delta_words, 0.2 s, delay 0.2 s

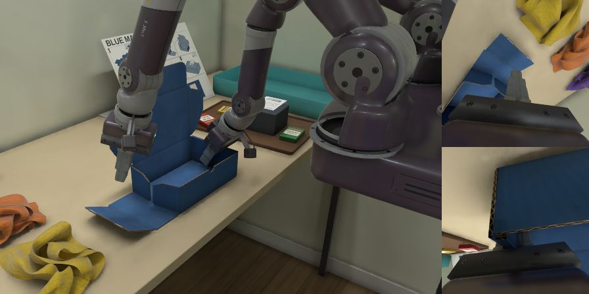R -13 560 1095, -42 85 32, -59 1 -81, 13. L -185 456 811, -23 97 10, -97 -23 6, 0. Base. Camera 586, 2 43 90, 100 -4 0

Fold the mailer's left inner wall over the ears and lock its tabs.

R down 5 away 1 tipaway 1 close 13 L left 51 down 5 near 35 tipaway 22 ccw 32 tipleft 4 B500500500
